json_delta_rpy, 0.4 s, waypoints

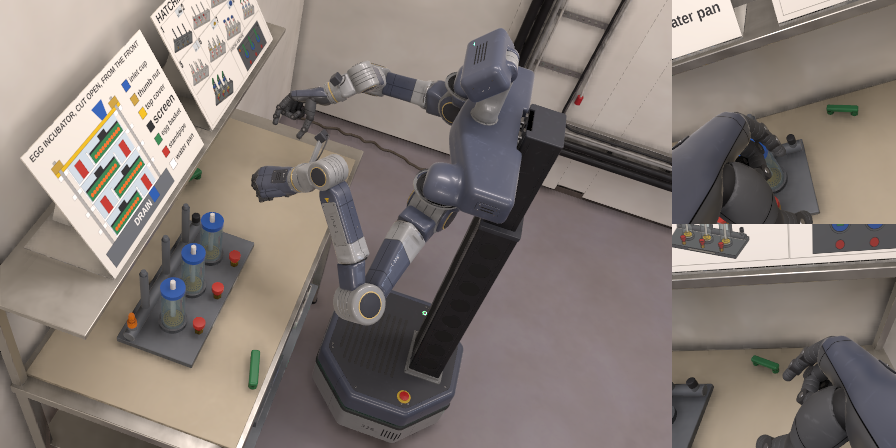R 502 34 1114, 18 62 -76, 96 -27 1, 40, tips 15 9 125, 15 85 125, 6 43 74, -10 40 66, -22 39 59. L 464 268 1115, 10 -34 -93, -98 -17 -5, 41, tips 16 -8 125, 15 -85 126, 7 -43 74, -10 -40 66, -22 -39 60. Base. Camera 183 1397 2344, 6 -66 -75, -94 -28 17

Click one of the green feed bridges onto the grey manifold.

{"right": {"position": {"x": 0.1, "y": 5.5, "z": -0.2}, "rotation": {"roll": -0.3, "pitch": 0.0, "yaw": 0.0}, "grip": 0.43, "thumb": {"thumb_x": -0.1, "thumb_y": 0.1, "thumb_z": 0.0}, "index": {"index_x": 0.0, "index_y": 0.2, "index_z": 0.0}, "middle": {"middle_x": 0.0, "middle_y": 0.5, "middle_z": -0.5}, "ring": {"ring_x": 0.0, "ring_y": -0.1, "ring_z": -0.7}, "little": {"little_x": 0.2, "little_y": 0.0, "little_z": 0.1}}, "left": {"position": {"x": 0.1, "y": 5.5, "z": -1.4}, "rotation": {"roll": -0.3, "pitch": 0.0, "yaw": 0.0}, "thumb": {"thumb_x": -0.1, "thumb_y": -0.1, "thumb_z": 0.0}, "index": {"index_x": 0.1, "index_y": 0.2, "index_z": 0.0}, "middle": {"middle_x": 0.0, "middle_y": -0.1, "middle_z": -0.7}, "ring": {"ring_x": -0.1, "ring_y": 0.0, "ring_z": 0.1}, "little": {"little_x": 0.0, "little_y": -0.3, "little_z": -0.7}}, "base": {"forward": 0.1, "left": 0.7, "turn_left": 0.0}}
